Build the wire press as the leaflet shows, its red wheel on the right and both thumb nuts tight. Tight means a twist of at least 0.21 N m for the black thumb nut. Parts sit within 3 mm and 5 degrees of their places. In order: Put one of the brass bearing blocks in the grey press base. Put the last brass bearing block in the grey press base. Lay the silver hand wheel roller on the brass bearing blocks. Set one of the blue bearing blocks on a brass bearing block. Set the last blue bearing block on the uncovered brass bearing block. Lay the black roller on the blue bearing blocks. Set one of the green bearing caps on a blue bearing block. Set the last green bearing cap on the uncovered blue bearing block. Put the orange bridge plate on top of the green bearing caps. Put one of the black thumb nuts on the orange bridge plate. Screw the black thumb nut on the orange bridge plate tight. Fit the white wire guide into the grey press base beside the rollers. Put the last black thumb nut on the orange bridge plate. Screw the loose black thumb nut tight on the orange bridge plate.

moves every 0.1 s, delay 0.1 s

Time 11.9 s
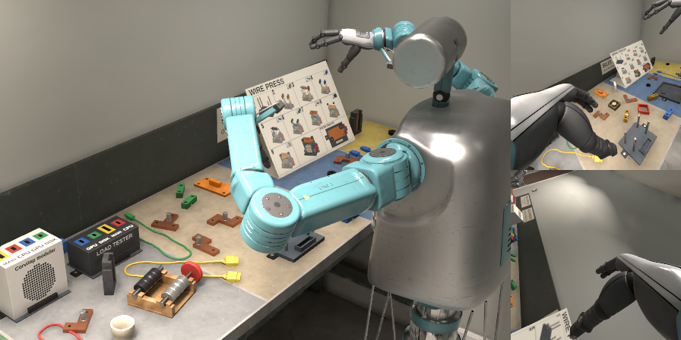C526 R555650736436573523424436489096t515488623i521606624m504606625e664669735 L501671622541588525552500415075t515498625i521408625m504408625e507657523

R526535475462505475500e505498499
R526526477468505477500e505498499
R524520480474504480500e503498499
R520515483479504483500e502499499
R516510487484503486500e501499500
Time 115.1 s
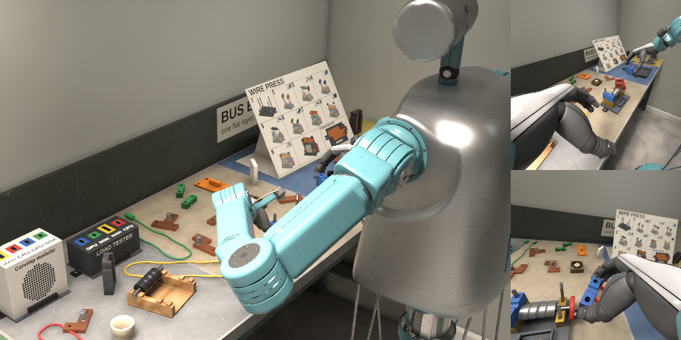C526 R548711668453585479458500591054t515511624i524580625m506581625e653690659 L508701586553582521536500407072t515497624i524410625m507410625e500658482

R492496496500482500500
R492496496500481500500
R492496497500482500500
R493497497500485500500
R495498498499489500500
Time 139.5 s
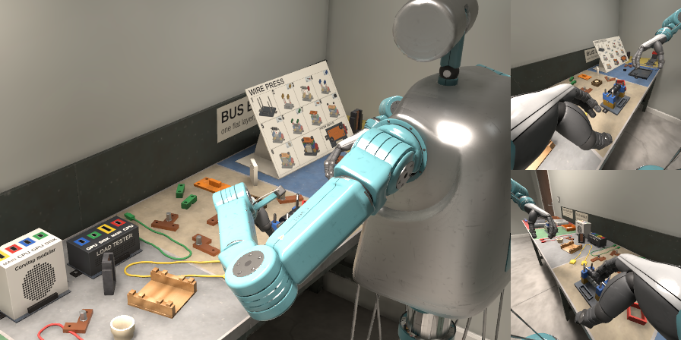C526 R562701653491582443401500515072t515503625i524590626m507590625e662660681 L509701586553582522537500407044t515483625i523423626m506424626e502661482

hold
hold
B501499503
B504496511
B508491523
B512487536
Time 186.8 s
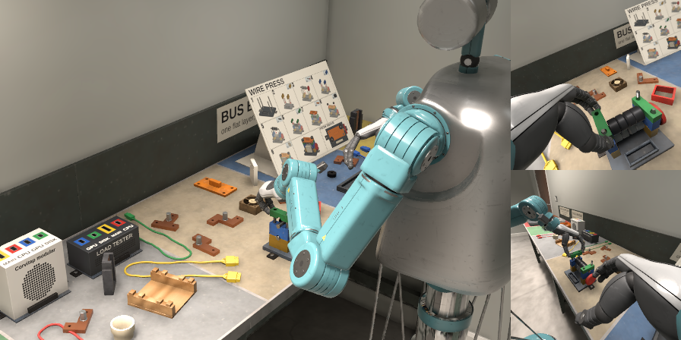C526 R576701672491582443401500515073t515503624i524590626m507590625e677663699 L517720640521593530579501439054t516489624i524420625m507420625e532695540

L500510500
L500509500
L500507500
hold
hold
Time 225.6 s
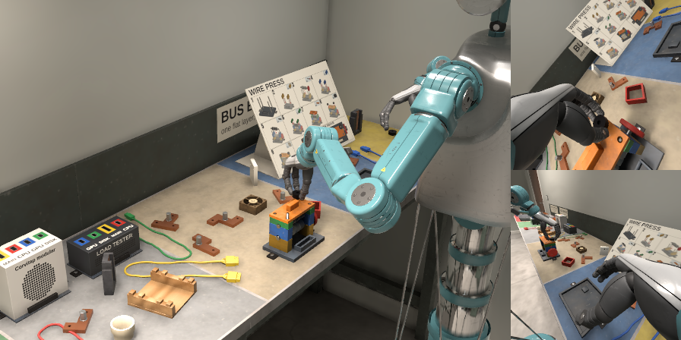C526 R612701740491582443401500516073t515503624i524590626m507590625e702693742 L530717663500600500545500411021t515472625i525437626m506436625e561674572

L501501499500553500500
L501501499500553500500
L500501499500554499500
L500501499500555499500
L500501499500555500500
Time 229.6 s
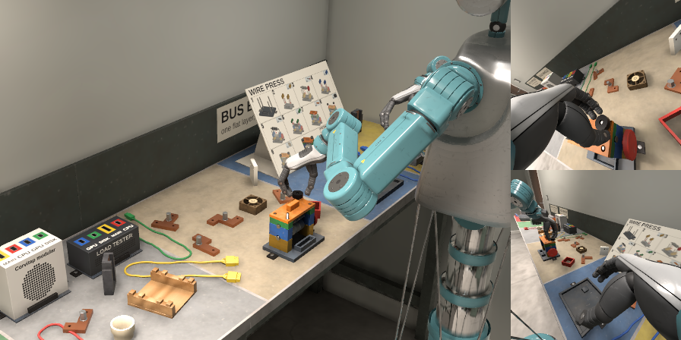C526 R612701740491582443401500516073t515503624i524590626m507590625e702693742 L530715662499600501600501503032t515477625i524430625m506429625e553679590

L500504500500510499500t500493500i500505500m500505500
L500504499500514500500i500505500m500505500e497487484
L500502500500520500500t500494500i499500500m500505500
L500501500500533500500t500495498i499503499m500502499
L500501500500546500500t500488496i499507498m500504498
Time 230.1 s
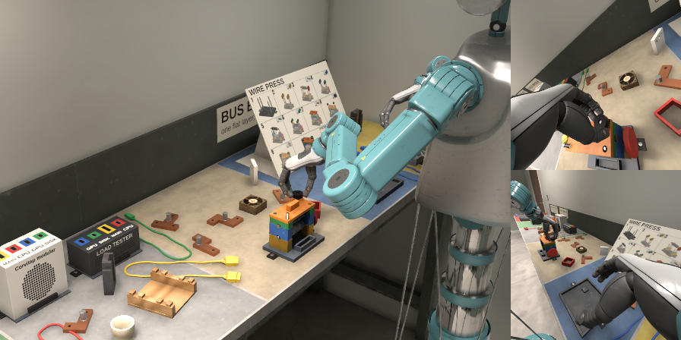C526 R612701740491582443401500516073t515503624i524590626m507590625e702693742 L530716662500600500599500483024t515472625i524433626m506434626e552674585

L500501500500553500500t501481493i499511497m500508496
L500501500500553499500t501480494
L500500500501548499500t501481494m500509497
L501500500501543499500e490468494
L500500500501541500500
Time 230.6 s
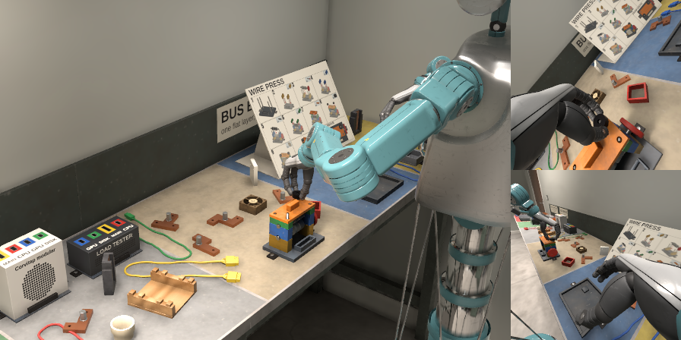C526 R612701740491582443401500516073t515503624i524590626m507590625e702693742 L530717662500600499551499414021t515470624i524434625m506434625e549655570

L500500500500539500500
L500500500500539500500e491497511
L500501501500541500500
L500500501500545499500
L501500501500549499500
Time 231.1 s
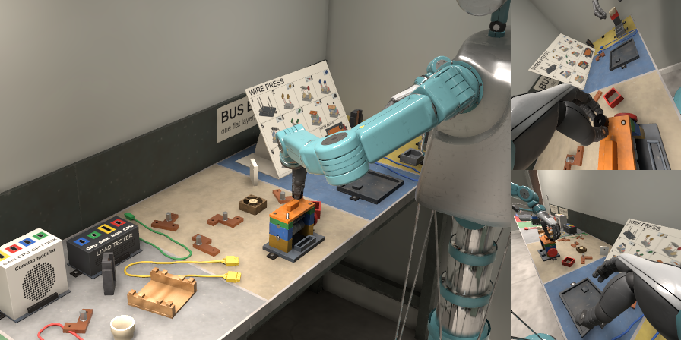C526 R613701740491582443401500516073t515503624i524590626m507590625e702693742 L529717662500600499483499402021t515470624i524434625m506434625e544649574

L501501501500553500500
L501500501500554500500
L501500501500555500500
L501501501500555500500
L502501501500555500500e491501547
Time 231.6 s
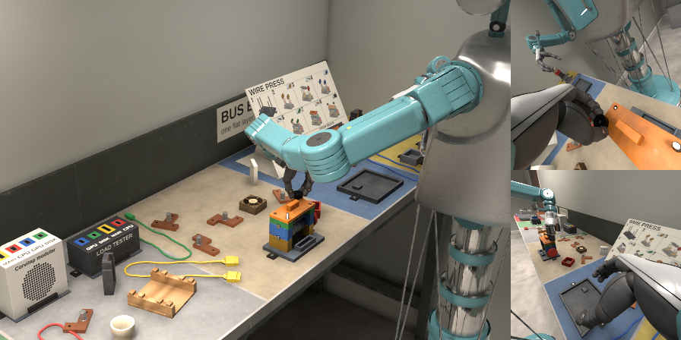C526 R612701740491582443401500516073t515503624i524590626m507590625e702693742 L529717663500600500411500454021t515471624i524434625m506435625e538657593

L502500500499546501500
L501500500499527501500
hold
hold
hold
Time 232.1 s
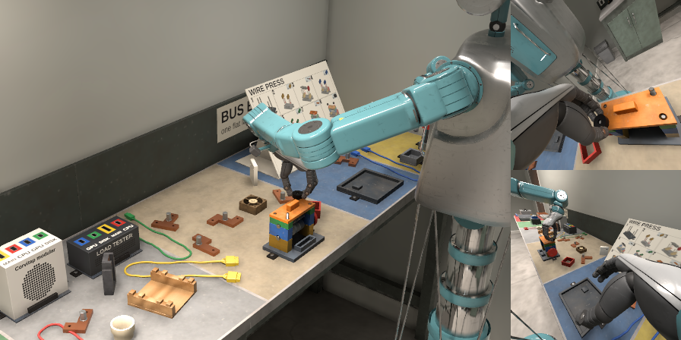C526 R612701740491582443401500516073t515503624i524590626m507590625e702693742 L529717663501600500401501515021t516471624i524434625m506435625e535657609

L501500500499497501500t500484495i499508498m500506498
L501500500500493501500t500493498i499503499m500503499
L501499500500488500500t500501500i500499500m500499500
L501498500500481500500
L501497500500467500500t501501500i500498500m500498500
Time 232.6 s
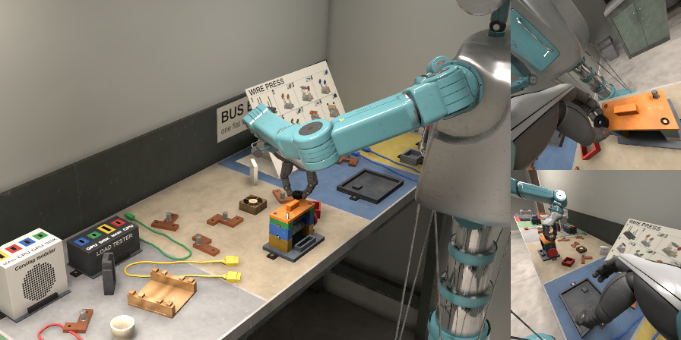C526 R612701740491582443401500516073t515503624i524590626m507590625e702693742 L530716663500600500400500506023t515473624i524434625m506434625e535657607

L500497499500453501500t501501500i500498500m500498500
L500497498500447500500t501502500i500497500m500497500e510492451
L500498498500445500500
L500498499500445500500
L500498500501446500500m500499500
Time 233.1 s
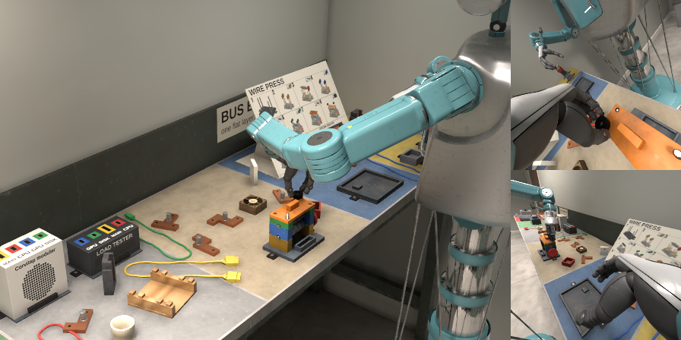C526 R612701740491582443401500516073t515503624i524590626m507590625e702693742 L530715663500600499425499434030t516476625i524430625m506431625e539655587

L500499500501450500500m500499500
L500500499501455500500
L501500499501459500500
L501499500501461500500
L502499501500461500500
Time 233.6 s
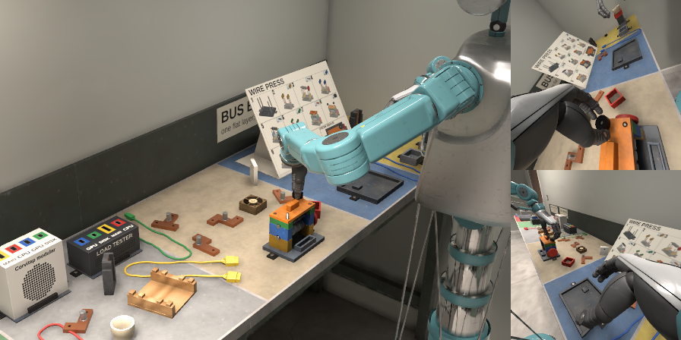C526 R612701740491582443401500516073t515503624i524590626m507590625e702693742 L530715662500600499501499400031t516476625i524430625m506430625e545648572

L501500501500459500500
L500500501501456500500
L499499501501452501500
L499500501500448501500
L499501501500446501500
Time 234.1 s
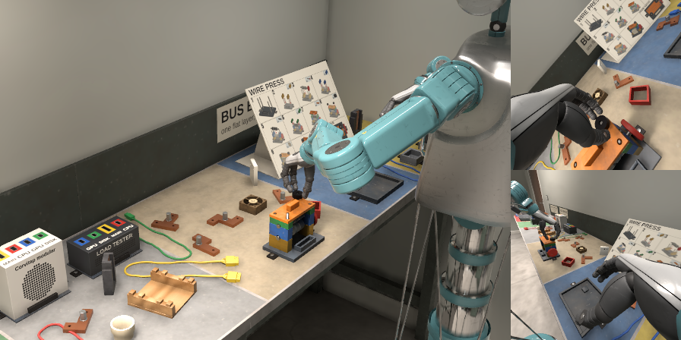C526 R612701740491582443401500516073t515503624i524590626m507590625e702693742 L530715662501600500569499427031t516476625i524430625m506430625e547654572

L500502500500445500500
L500502500500451500500
L501502500499471500500
hold
hold
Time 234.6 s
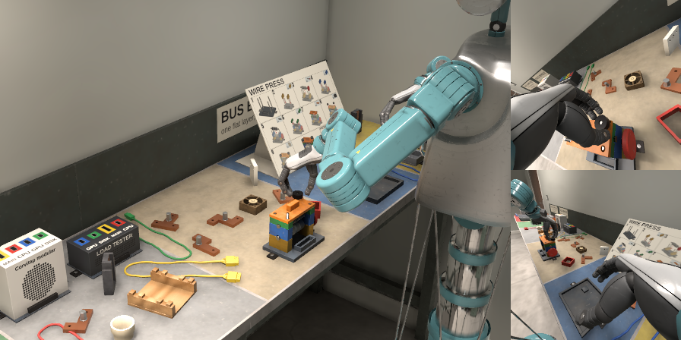C526 R612701740491582443401500516073t515503624i524590626m507590625e702693742 L530715663500600501600500501031t516476625i524430625m506430625e549673589

hold
L500500500500500500500
hold
L500501500500501500500t500495500i499504500m500503500
L500503500500505500500t500494500i499505500m500505500
L500504500500510500500i500505500e497491490
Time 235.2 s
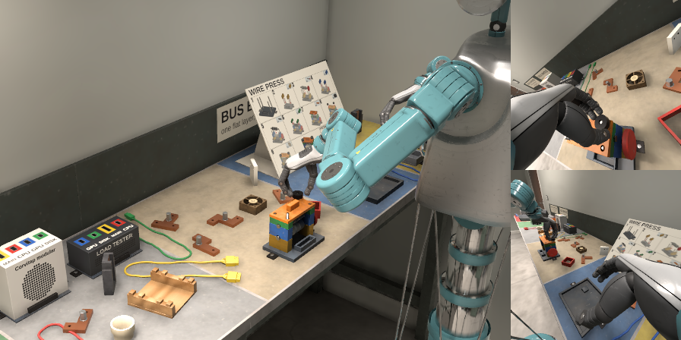C526 R612701740491582443401500516073t515503624i524590626m507590625e702693742 L530716663500600500600500501027t516474625i524431625m506431625e549673590

L500503499500515500500t499499500i500501500m501500500
L500502500500522500500t500492498i499504499m500502499
L500501500500536500500t501484495i499507498m500506498
L500501500500548499500t501484495i499508498
L500501499500553499500t501486496i499507498m500506498
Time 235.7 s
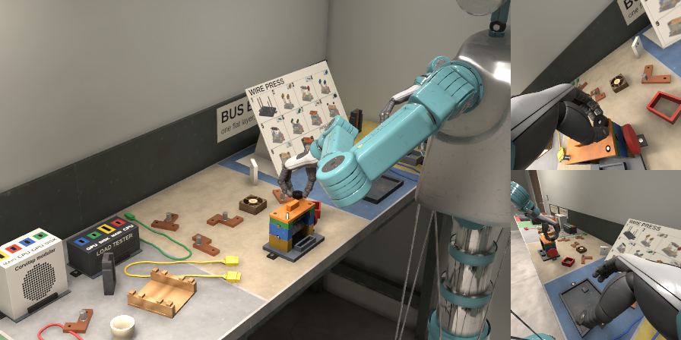C526 R613701740491582443401500516073t515503624i524590626m507590625e702693742 L530717662500600500591500458022t516471624i524433625m506434625e547666581

L500501500500552499500t501485495i499508497m500507497
L500501500500547500500t501483494i499509497m500508497e497471487
L500500500501542500500
L500500500501539499500
L500500501500538499500
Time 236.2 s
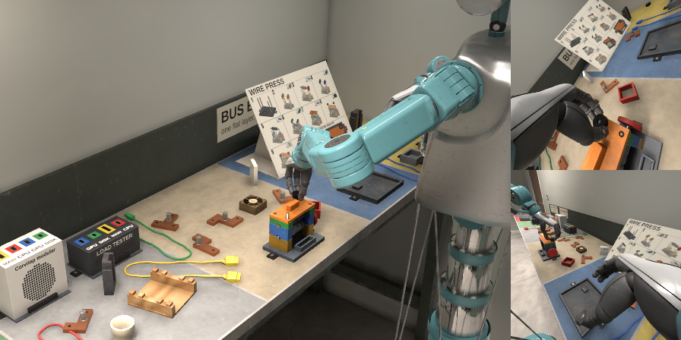C526 R612701740491582443401500516073t515503624i524590626m507590625e702693742 L530717662500600499529499404021t516470624i524434625m506434624e546649570

L500500501500537500500
L500500501500540500500
L500500501500545500500
L500500501501549500500
L501500501501552500500
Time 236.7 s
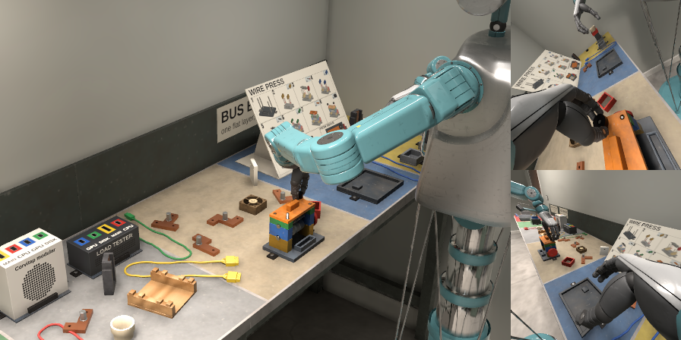C526 R612701740491582443401500516073t515503624i524590626m507590625e702693742 L529717662500600499458499409021t516470624i524434625m506434624e542650577

L501500501500554500500e485512544
L501500502499555500500
L501500501499555500500
L502500501500555500500e490499548
L502500501499547500500
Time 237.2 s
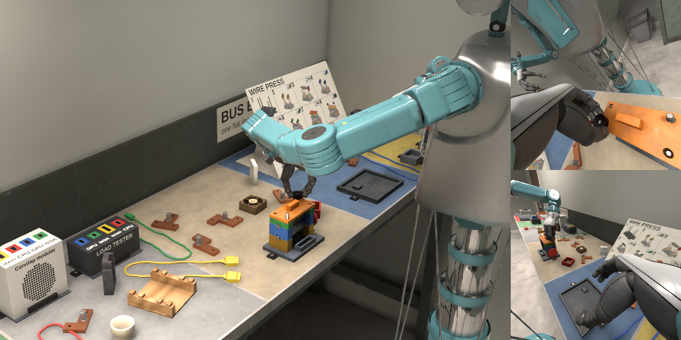C526 R612701740491582443401500516073t515503624i524590626m507590625e702693742 L529717663500600501402501481021t516471624i524434625m506434624e536656598

L501500501499527501500
L501500500
hold
hold
L501500500499497500500t500484495i499507498m500505498
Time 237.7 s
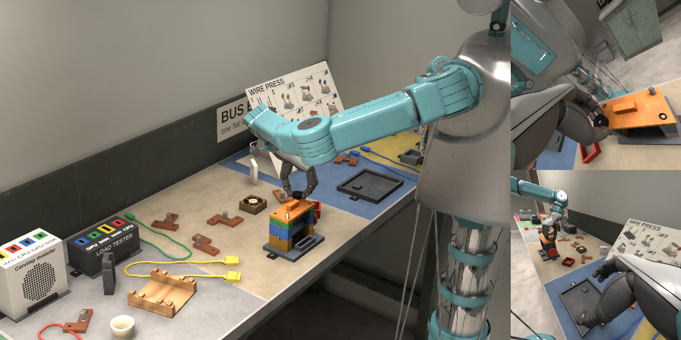C526 R612701740491582443401500516073t515503624i524590626m507590625e702692742 L529717663500600500401500515021t517471624i524434625m506435624e534655609

L501500500499494500500t500493498i499503499m500502499
L501499500500488500500t500501500i500499500m500499500
L501497500500481501500m500499500
L501497500500467501500t500501500i500498500m500498500
L500497499500454500500t501501500i500498500m500498500e506495459
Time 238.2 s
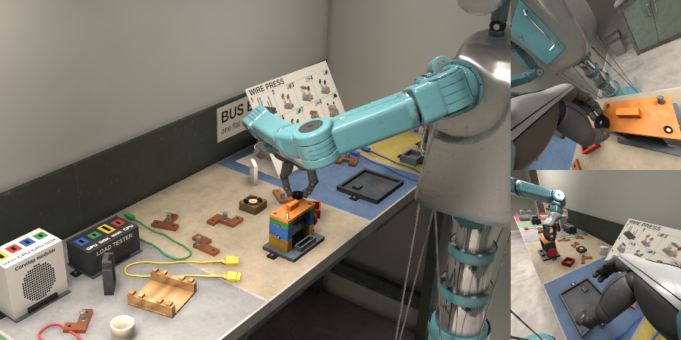C526 R612701740491582443401500516073t515503624i524590626m507590625e702692742 L530716663500600500400500493026t516474624i524433625m506434624e535655605

L500498498500446500500
L500498498500445500500i500501500
L500498499500445500500i500501500
L500498500501446500500
L500499499501451500500t499501500i500499500m500499500
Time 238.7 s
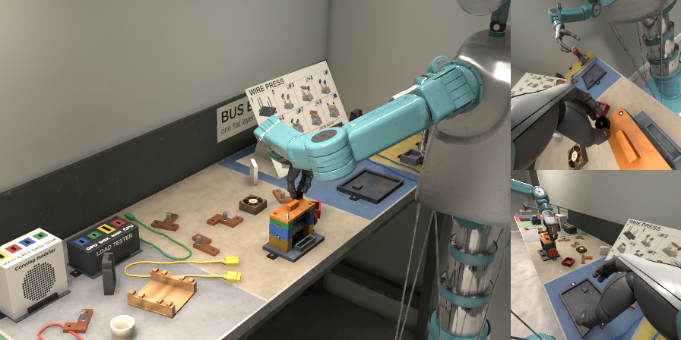C526 R612701740491582443401500516073t515503624i524590626m507590625e702693742 L530715663500600499447499415028t517475624i524432625m507432624e540652583

L501499499501457500500i500498500
L501500500500461500500t499502500m500498501
L501500500500462500500t499501500
L501500500501462500500t499501500
L501500500501461500500i499499501
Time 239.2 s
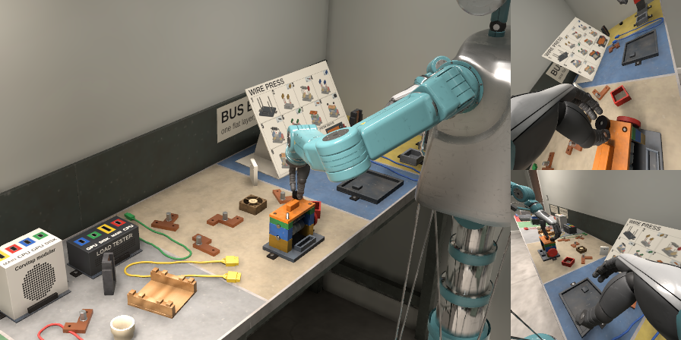C526 R612701740491582443401500516073t515503624i524590626m507590625e702693742 L530715662500600499519499402031t516476624i524430625m507430625e545646571

L500500500500457500500
L499499501500453500500
L499500501501449501500
L499501501500446501500
L500502501500445500500e497540542
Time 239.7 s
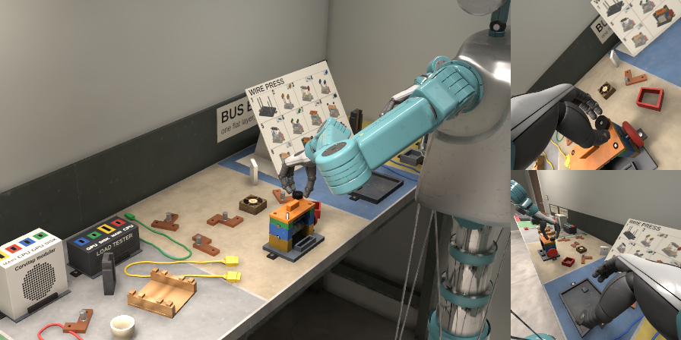C526 R612701740491582443401500516073t515503624i524590626m507590625e702693742 L530715662500600500584500446032t515476624i523429626m507430625e546655574

L500502501500448500500
L500501500499467501500
L501501499499486500500
L500501499499497500500
hold
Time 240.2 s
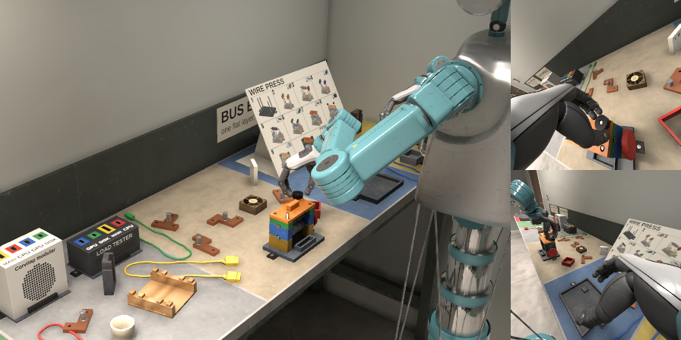C526 R612701740491582443401500516073t515503624i524590626m507590625e702693742 L530716663500600501600500503032t515476624i523429626m507430625e546669590

hold
hold
L500502500500505500500t500498500i500504500m500503500
L500504500500510500500t500495500i500506500m500505500
L500503500500515500500i500506500m500505500
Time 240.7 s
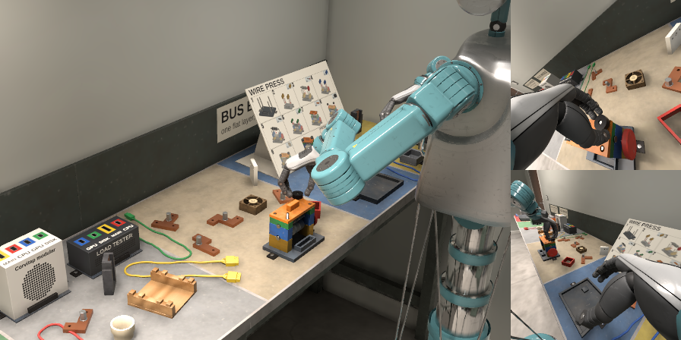C526 R612701740491582443401500516073t515503624i524590626m507590625e702693742 L530716663500600500600500499029t515476624i523431626m507431625e546669590

L501501500500520500500t500496500i500501499m500505499
L501501500500533500500t500498499i500503499m500502499
L501501500500546499500t500491498i499507498m500505498
L501501499500552499500t501484495i499511497m500508497
L501501499500553499500t501482495i499511497m500509497
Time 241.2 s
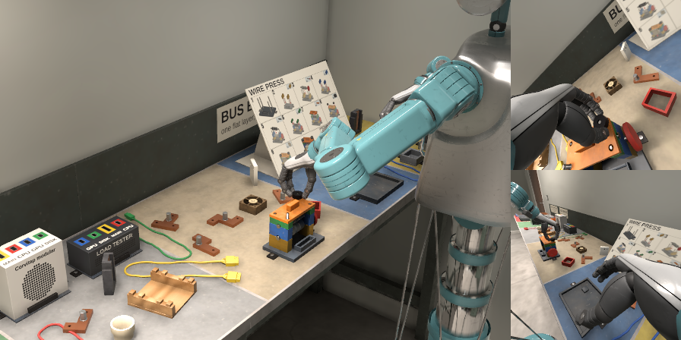C526 R612701740491582443401500516073t515503624i524590626m507590625e702693742 L530717663500600499583500445023t516472624i524434625m506434625e546660578

L501500500501548499500e498469485
L501500500501542499500i498511497
L500500500501539499500
L500500500500537500500
L500500500500536500500
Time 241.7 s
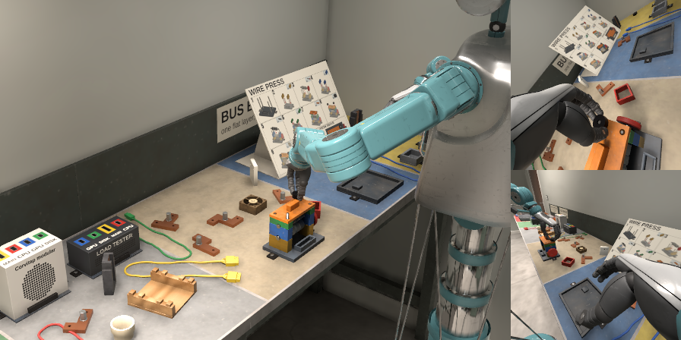C526 R612701740491582443401500516073t515503624i524590626m507590625e702693742 L530717662500600500519500402021t515471624i524435625m507434625e545646571

L500501500500538500500
L500501500500542500500
L500500501500546500500
L500500501500550500500
L500500501500553500500
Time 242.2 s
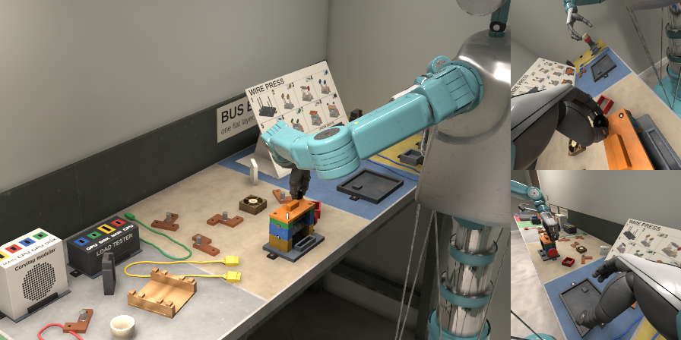C526 R613701740491582443401500516073t515503624i524590626m507590625e702693742 L530717663500600500449500414021t515471624i524435625m507435625e541649579

L501501501500554500500e486510546
L501501501500554500500
L501500501499555500500
L501500501499553500500e492499546
L501500501499535501500
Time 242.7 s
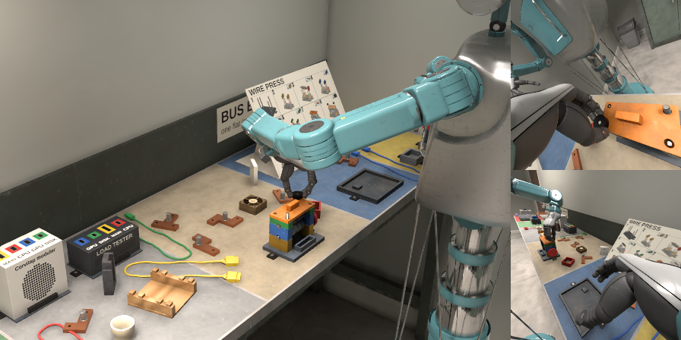C526 R612701740491582443401500516073t515503624i524590626m507590625e702693742 L530717663501600500400501493021t516472624i524435625m507435625e535654601

L500500501500515501500
hold
hold
hold
hold
L500500500500497500500t500485496i499507498m499506498
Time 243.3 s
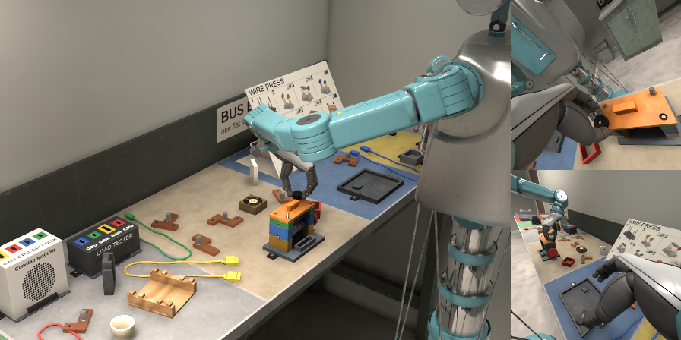C526 R612701740491582443401500516073t515503624i524590626m507590625e702693742 L530717663500600500401500515021t516472624i524435625m507435625e533653609

L500500500500494500500t500494498i500503499m500502499
L500499500500488500500t500501500i500499500m500499500
L501498500499481500500
L500497500500467500500t501502500i499498500m500499500
L500497500500454500500t501502500i500498500m500498500e506494460
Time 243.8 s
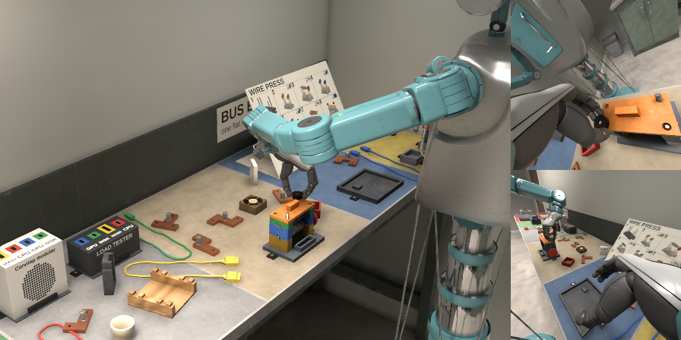C526 R612701740491582443401500516073t515503624i524590626m507590625e702693742 L530717663500600500400500498025t516474624i524434625m507434625e534653605

L500497498500447500500t501502500i500497500m500497500
L500498498500445500500
L500498499500445500500t500501500i500498500m500498500
L500498499501446500500t499500500
L500499499501452500500t499500500m500499500
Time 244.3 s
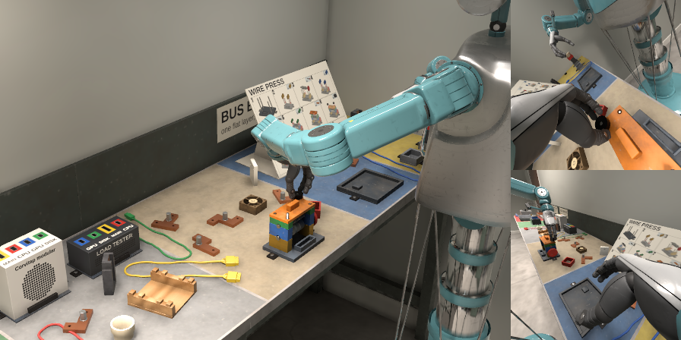C526 R612701740491582443401500516073t515503624i524590626m507590625e702693742 L530715663500600499439499420031t516477624i524430625m507431625e539649583

L501500499501458500500m500499500
L501500500501462500500
L501500500500463500500
L501500500500463499500
L501500500500462500500
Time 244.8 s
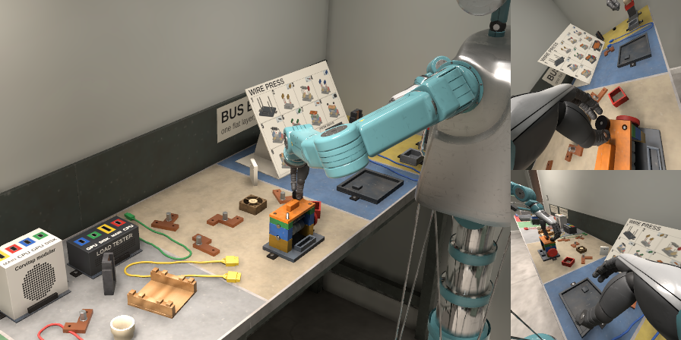C526 R612701740491582443401500516073t515503624i524590626m507590625e702693742 L530715662500600499511499401032t516477624i524430625m507430625e544645572

L500500500500459500500
L499499501501455501500
L499500501501450501500
L499501501501446501500e494532530
L499502501500445500500
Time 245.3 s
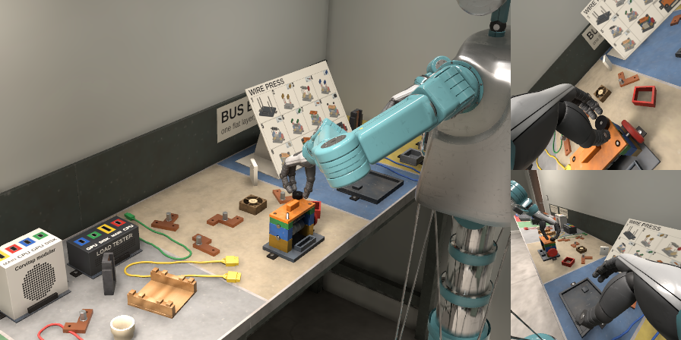C526 R612701740491582443401500516073t515503624i524590626m507590625e702693742 L530715662500600500576500435032t516477624i524430625m507429625e544652574

L500502501500447500500
L501501500499463500500
L501501499499483500500
hold
hold
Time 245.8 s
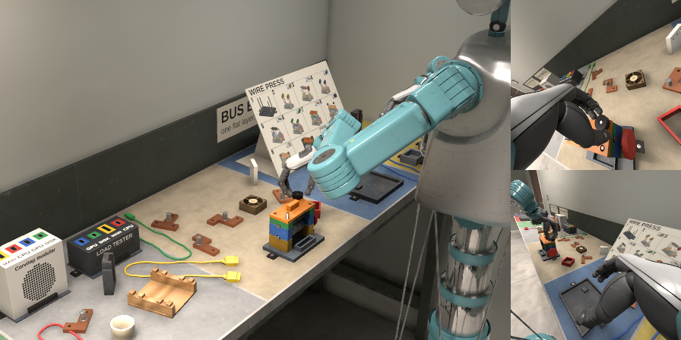C526 R612701740491582443401500516073t515503624i524590626m507590625e702693742 L530716663500600501600500502032t516477624i524430625m507429625e543666590

hold
L500502501499505500500t500496500i500505500m500504500
L500504500499509500500t500495500m500505500
L500503500500514500500i500505500m500505500
L501502500500520500500t499496500i500499500m500499500
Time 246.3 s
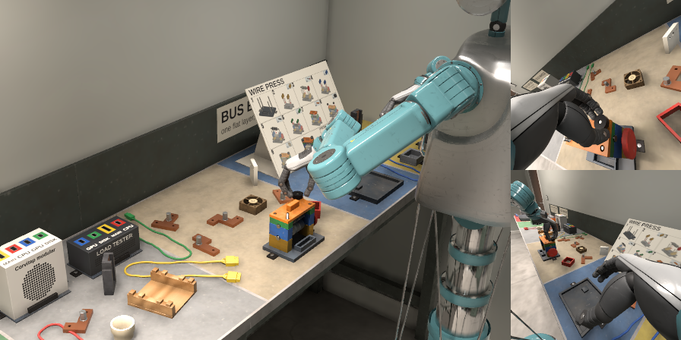C526 R612701740491582443401500516073t515503624i524590626m507590625e702693742 L530717663500600500600500497026t516474624i524432626m507432625e543665589

L501501500500533500500t500498499i499503499m500501499
L500501500500546500500t500491497i499507498m500505498e502466464
L500501500501553499500t501485495i499511497m500509497
L500501499501553499500t501483495i499511497m499510497
L500500500501547499500t501483495
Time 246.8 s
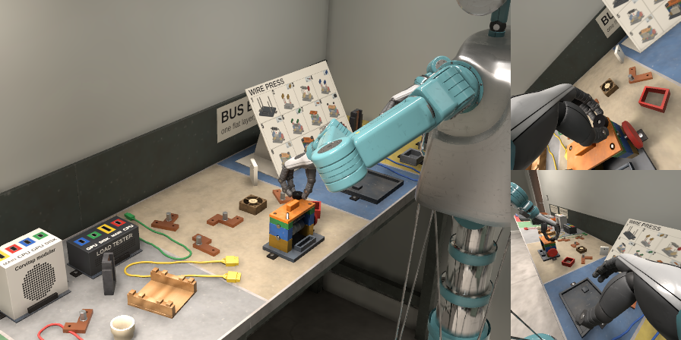C526 R612701740491582443401500516073t515503624i524590626m507590625e702693742 L530717662500600499578500437022t515471624i524434625m506433625e544653575

L501500500500541499500e498481494
L500500500500538500500t502483495m500509497
L500500500500536500500
L500500500500535500500
L500501500500536500500
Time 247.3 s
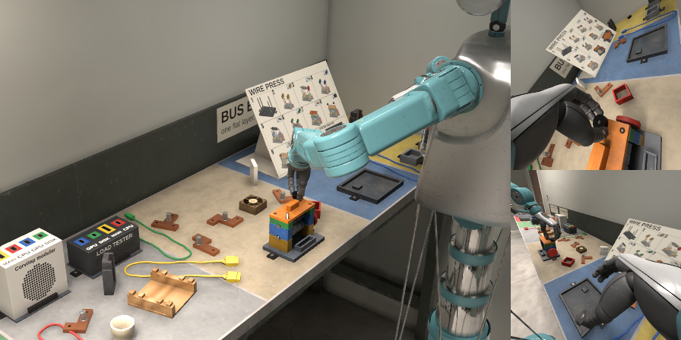C526 R612701740491582443401500516073t515503624i524590626m507590625e702693742 L530717662500600499515499401021t515471624i524435625m506434625e543644572

L500501500500540500500
L500500501500543499500
L500500501500548499500
L501500501501552500500
L501500501501554500500e486510543
